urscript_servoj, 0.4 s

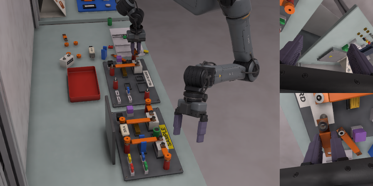R joints 42 66 -102 134 -54 -50 -111, 154 -258 105, 0 0 -100, 96 -29 0, 21. L joints -18 15 20 126 17 -89 -16, 363 506 237, 31 41 -86, -26 90 34, 94. Torso joints 627. Base. Camera 970 1166 1098, -41 -68 -61, -87 49 5
servoj([0.7395, 1.1528, -1.7755, 2.3310, -0.9502, -0.8705, -1.9311]) # right
rq_move(197) # right
servoj([-0.3228, 0.2616, 0.3537, 2.2017, 0.2911, -1.5501, -0.2807]) # left
rq_move(0) # left
set_torso([0.627])
set_base([0.000, 0.000, 0.0000])

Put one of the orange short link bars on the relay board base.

servoj([0.7223, 1.1337, -1.7804, 2.3001, -0.9168, -0.8816, -1.9530]) # right
rq_move(255) # right
set_base([0.000, 0.000, -0.0002])
